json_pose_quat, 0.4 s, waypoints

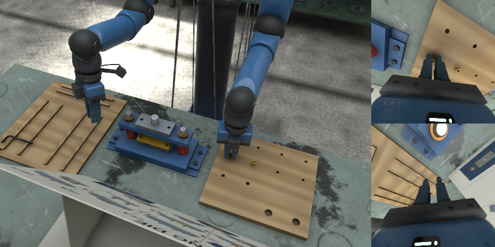R 535 -261 128, 21 -1 -98, 69 72 14, 20. L 499 147 21, 0 0 -100, -11 99 -1, 12. Base. Camera 1111 138 842, -64 -14 -75, -22 98 1
{"right": {"position": [0.535, -0.261, 0.128], "rotation": [0.098, 0.376, 0.921, 0.034], "gripper": 0.020}, "left": {"position": [0.499, 0.147, 0.021], "rotation": [0.002, -0.055, 0.998, -0.003], "gripper": 0.012}, "base": [0.000, 0.000, 0.000]}

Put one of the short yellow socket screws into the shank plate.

{"right": {"position": [0.556, -0.378, 0.088], "rotation": [0.123, 0.559, 0.817, 0.064]}, "left": {"position": [0.499, 0.147, 0.020], "gripper": 0.000}}
